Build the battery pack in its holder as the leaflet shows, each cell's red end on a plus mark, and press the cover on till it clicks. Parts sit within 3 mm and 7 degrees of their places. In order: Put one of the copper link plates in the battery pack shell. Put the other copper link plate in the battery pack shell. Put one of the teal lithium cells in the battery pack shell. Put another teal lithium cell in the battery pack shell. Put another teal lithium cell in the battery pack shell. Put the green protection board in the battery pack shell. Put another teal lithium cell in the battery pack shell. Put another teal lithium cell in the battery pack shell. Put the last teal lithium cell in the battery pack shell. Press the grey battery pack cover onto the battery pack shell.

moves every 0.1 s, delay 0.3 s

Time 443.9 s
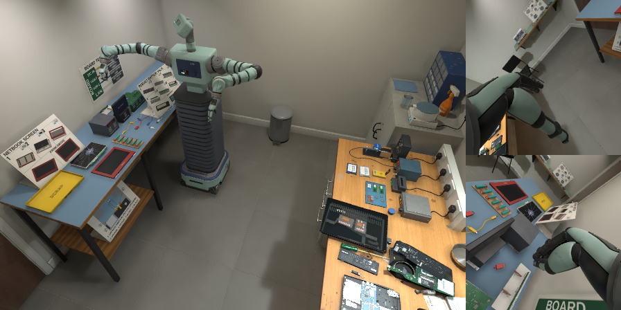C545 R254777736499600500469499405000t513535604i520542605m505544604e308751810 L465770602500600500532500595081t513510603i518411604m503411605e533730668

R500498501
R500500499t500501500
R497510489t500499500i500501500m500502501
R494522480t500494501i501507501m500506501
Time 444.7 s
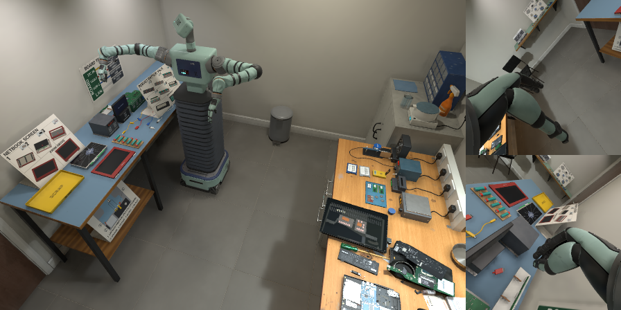C545 R254778731500600500469500405000t513534604i520544605m505546605e305752807 L465770602500600500532500595081t513510603i518411604m503411605e533730668

R483540518
R482538523
R483539521500500500500
R483541517
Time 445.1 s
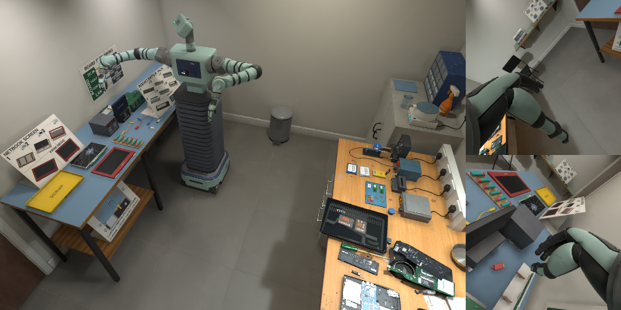C545 R247799731500600500470500405015t513526605i520553605m505553605e304760803 L465770602500600500532500595081t513510603i518411604m503411605e533730668

R483542514
R484543512
R488544509
R493544506
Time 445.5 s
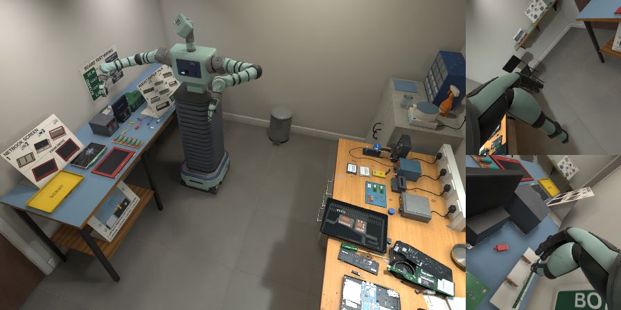C545 R239817739501600500470500405015t513526604i520553605m505553605e306770800 L465770602500600500532500595081t513510603i518411604m503411605e533730668

R498537504
R500528502
R501514500
hold
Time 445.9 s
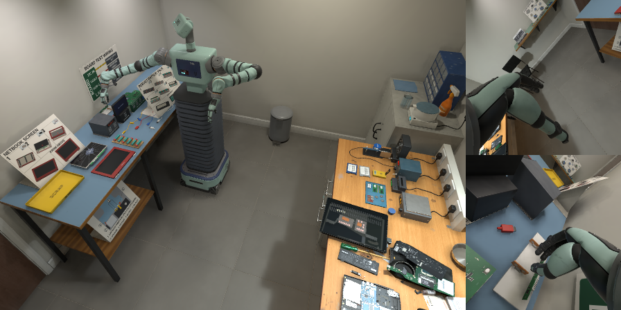C545 R235837742501600500470500405015t513526604i520553605m505553605e305780791 L465770602500600500532500595081t513510603i518411604m503411605e533730668

hold
R501498501
R501500501
R501507500
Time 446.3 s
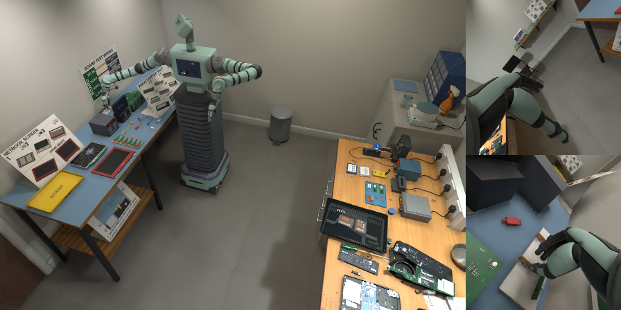C545 R235843742500600500470500405015t513526604i520553605m505553605e306784788 L465770602500600500532500595081t513510603i518411604m503411605e533730668

R502513499500500501500
R502513499
R501509500
R501504501
R501500501
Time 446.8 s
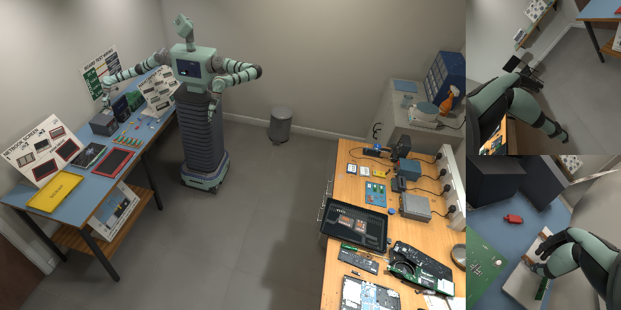C545 R235846742500600500470500405015t513526604i520553605m505553605e306786787 L465770602500600500532500595081t513510603i518411604m503411605e533730668

hold
Rt500503500i500498500m500497500
Rt500505500i500495500m500495500
Rt500505500m500495500
Rt500505500i500495500m500495500
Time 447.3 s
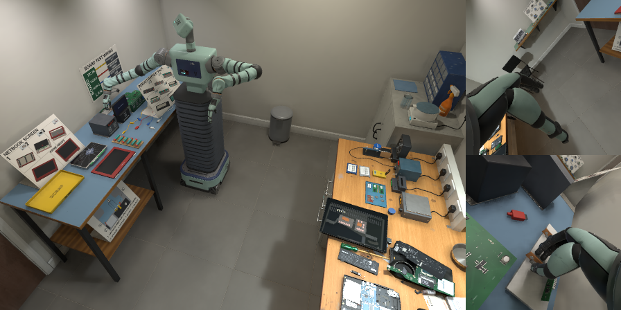C545 R235850742500600500470500405015t513526604i520553605m505553605e307787785 L465770602500600500532500595081t513510603i518411604m503411605e533730668

Rt500505500i500495500m500495500
Rt500505500i500495500m500495500
Rt500505500i499495500m500495500
Rt500503499i499499499m500498499
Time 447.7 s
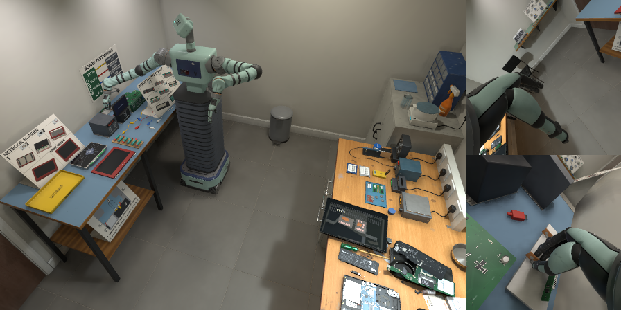C545 R235849742500600500470500405005t513531605i520548605m505548605e307787785 L465770602500600500532500595081t513510603i518411604m503411605e533730668

Rt500504498i499499499m500498498
hold
hold
R501496500
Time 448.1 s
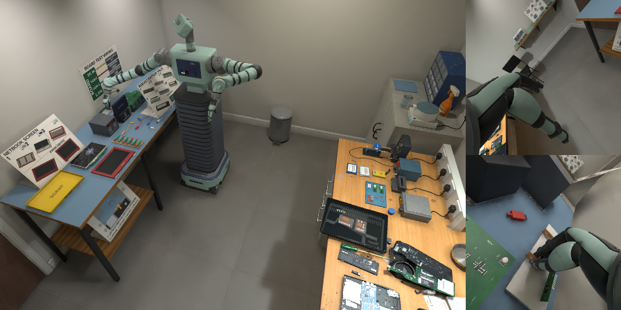C545 R235849742500600500470500405000t513533605i520545606m506545606e307787785 L465770602500600500532500595081t513510603i518411604m503411605e533730668

R501492500
R501489500499499499500
R501488501
R501491501500500500500
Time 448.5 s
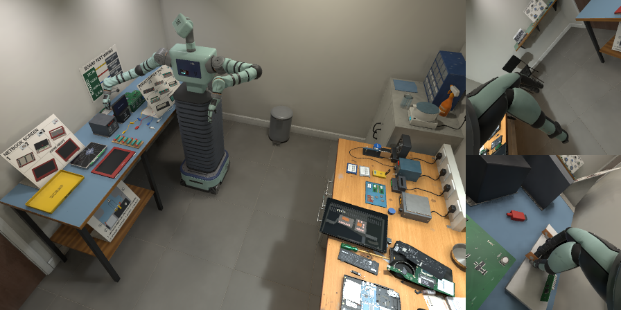C545 R235849742500600500470500405000t513533604i520545605m506545605e307787785 L465770602500600500532500595081t513510603i518411604m503411605e533730668

hold
hold
hold
R501486500t501505499i499497499m499497499
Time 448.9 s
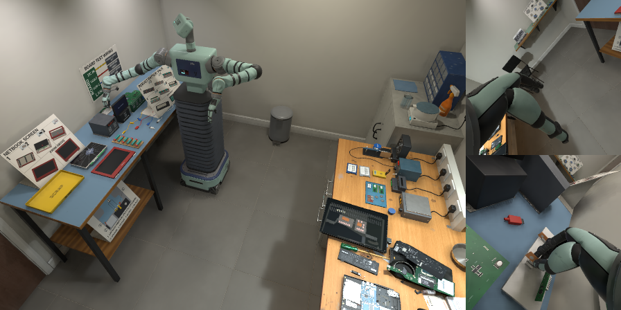C545 R235845742500600500470500405000t513533604i520545606m506545605e306785787 L465770602500600500532500595081t513510603i518411604m503411605e533730668

R501471500
R503459500
R506452499
R510449498
R513449497
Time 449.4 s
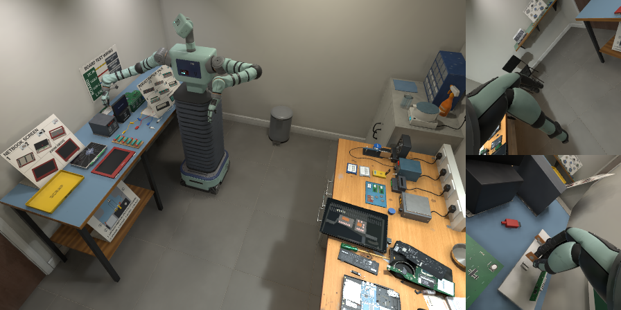C545 R235840742500600500470500405000t513533605i520545605m505545605e306783790 L465770602500600500532500595081t513510603i518411604m503411605e533730668

R515449496
R517450495
R520451494
R522452493
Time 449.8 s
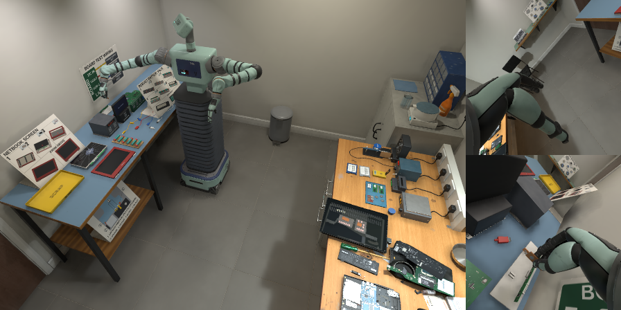C545 R239819741500600500470500405000t513534605i520545605m505545605e306772800 L465770602500600500532500595081t513510603i518411604m503411605e533730668

R527455491
R531459490
R536464489e506484511
R540469486e505497506
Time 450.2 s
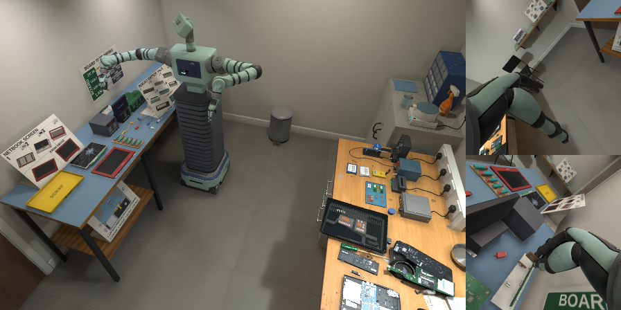C545 R247798738500600500470500405000t513534605i520545605m505545605e307761807 L465770602500600500532500595081t513510603i518411604m503411605e533730668

R540474480e501499501
R538478474e495495495
R536486469t500505498e491497491
R531489466e487494486
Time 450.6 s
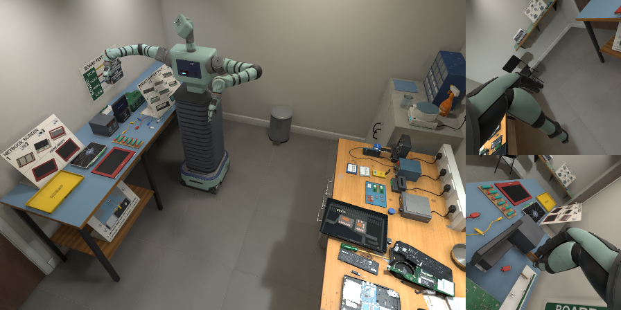C545 R262782733499600500470500405000t513534605i520545605m505545605e310755812 L465770602500600500532500595081t513510603i518411604m503411605e533731668

R514489464e481486477
R498489465
R494492479500500500500
R497497494
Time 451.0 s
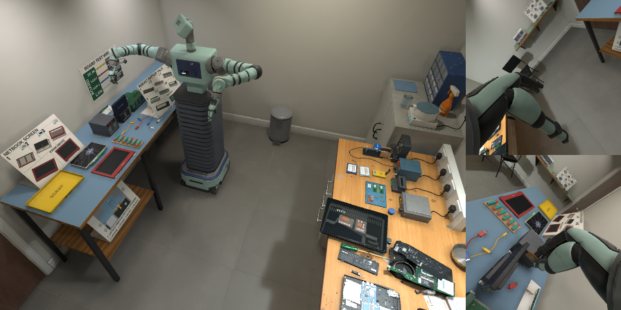C545 R278776720500600500470500405000t512534604i520545605m505545605e307752808 L465770602500600500532500595081t513510603i518411604m503411605e533731668

R500498500
hold
hold
B493503494
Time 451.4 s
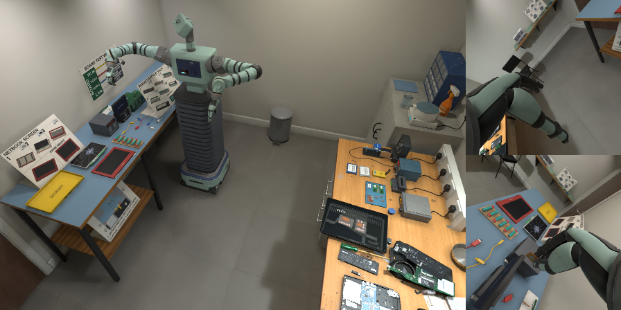C545 R277773710500600501470501405000t512534604i520545605m505545605e301747801 L465770602500600500532500595081t513510603i518411604m503411605e533730668

B482508483
B470513471
B460518461
B452523453
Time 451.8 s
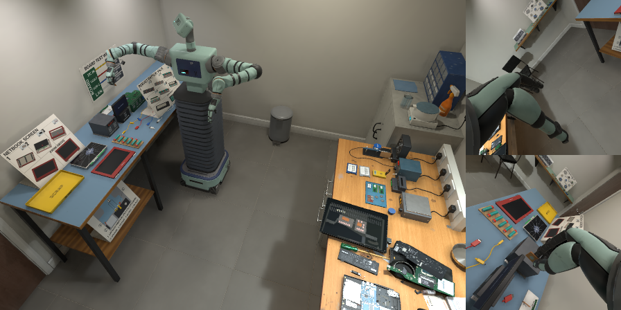C545 R277773711500600501469501405000t512534604i520545605m505545605e302747803 L464770602500600500532500595081t513510603i518411604m503411605e533730668

B447525448
B445526446
B446526448
B451523452
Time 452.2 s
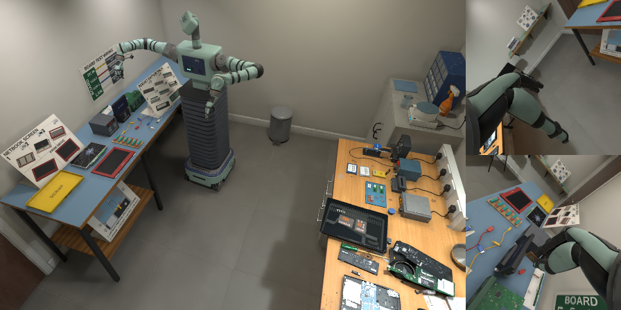C545 R287773742500600500459500409000t512534604i520545605m505545605e323747829 L461770612500600500543500590081t513510603i518411604m503411605e538729670

B458519459
B467515468
B479510479
B490504491
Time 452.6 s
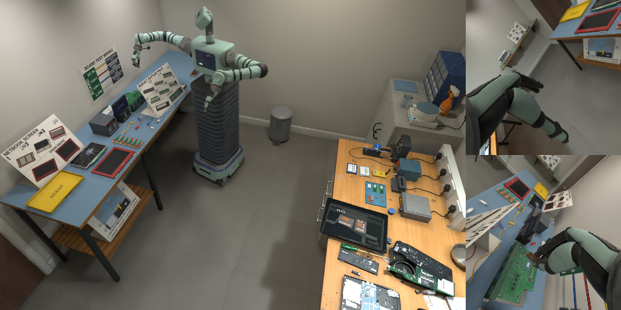C545 R305773777500600500446500416000t512534604i520545605m505545605e355747861 L460770624500600500555500584081t513510603i518411604m503411605e542730670

B491501493
B482501484
B469502472
B457503462
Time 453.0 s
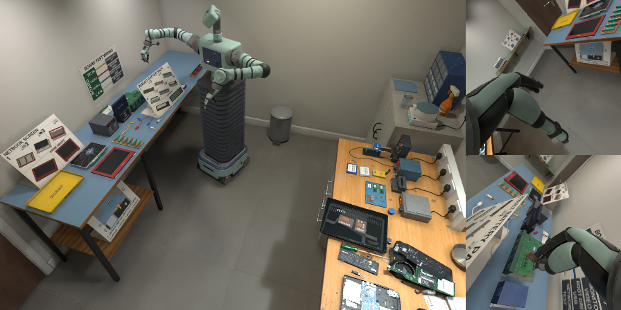C545 R319772797499600500439500420000t512534604i520545605m505545605e371747873 L460770632500600500562500579081t513510603i518411604m503411605e544730670

B447504455
B441505450
B439506447
B441506447
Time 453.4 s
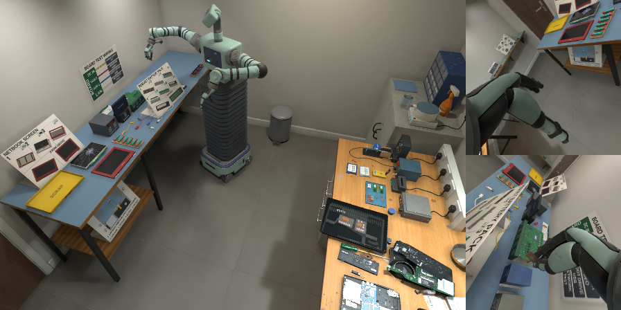C545 R326774816501600501433501426000t512534604i520545605m505545605e389748891 L453771640501600501568499573081t513510603i518411604m503411605e545729674

B446505451
B453504458
B462503467
B474502478
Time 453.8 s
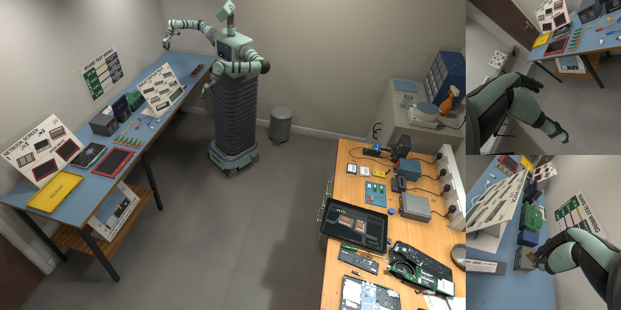C545 R356773858500600500422500437000t512534604i520545605m505545605e425747919 L454769664500600500579500562081t513510603i518411604m503411605e546730681

B488500490
Rt499505498i500498499m500498499
R493501496
hold
